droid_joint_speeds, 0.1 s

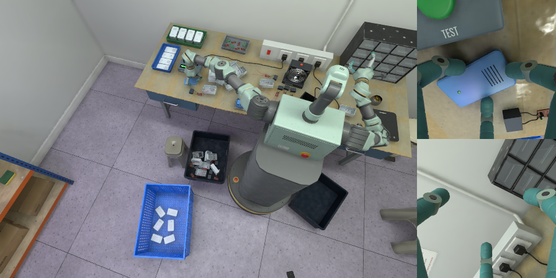R joints 36 41 -30 131 18 -83 -102, 600 -262 329, 100 -4 -2, -2 5 -100, 100, tips 0 -58 147, 50 29 146, -51 29 147. L joints 71 42 105 34 -56 -92 60, 365 740 10, 1 -1 -100, 35 -94 1, 55, tips 0 33 137, 32 -17 139, -32 -18 139. Torso joints 356. Base. Camera -556 215 1275, 38 17 -91, 37 -93 -2

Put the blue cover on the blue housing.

[-0.01, 0.01, 0.01, 0.01, 0.00, 0.00, 0.01, 0.30, 0.000, 0.000, 0.000, 0.000, 0.000, 0.000, 0.000, 0.000, 0.000, 0.15, -0.08, -0.07, 0.25, -0.01, -0.09, -0.10, 0.72, 0.000, 0.000, 0.000, 0.000, 0.000, 0.000, 0.000, 0.000, 0.000, 0.000, 0.000, 0.000, 0.00]
